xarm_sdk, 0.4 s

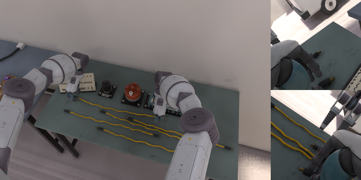R 709 -135 44, -1 0 -100, -100 0 1, 6, tips 21 41 153, 34 68 155, 10 67 156. L 715 418 41, -1 0 -100, 100 -6 -1, 20, tips 22 -38 153, 34 -78 155, 9 -78 154. Camera 143 -172 1149, 53 17 -83, 29 -96 -2
right.set_servo_cartesian([708.9, -134.9, 44.4, 179.2, -0.3, -89.8])
right.set_gripper_position(46)
right.move_thumb(20.7, 40.9, 153.3)
right.move_index(33.6, 68.3, 155.4)
right.move_middle(10.4, 67.3, 155.7)
left.set_servo_cartesian([714.6, 418.1, 40.5, -179.1, -0.1, 86.6])
left.set_gripper_position(140)
left.move_thumb(21.5, -38.0, 153.0)
left.move_index(33.9, -78.2, 154.6)
left.move_middle(9.3, -78.0, 154.1)

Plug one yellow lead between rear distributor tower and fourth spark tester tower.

right.set_servo_cartesian([709.6, -135.0, 45.3, 179.2, -0.2, -89.8])
right.set_gripper_position(0)
right.move_thumb(23.3, 61.5, 147.0)
right.move_index(31.2, 57.1, 151.3)
right.move_middle(8.4, 55.5, 149.7)
left.set_servo_cartesian([715.5, 421.5, 17.3, -179.2, -0.7, 86.2])
left.set_gripper_position(142)
left.move_thumb(20.9, -37.7, 153.5)
